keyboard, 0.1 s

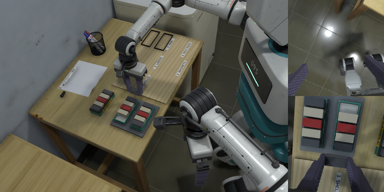R -137 940 769, 1 100 0, -89 1 46, 46. L 64 736 340, 0 100 0, -13 0 99, 128. Base. Camera 1036, -8 79 61, 99 10 0

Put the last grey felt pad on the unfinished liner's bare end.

R> a13 f1 s19 x2
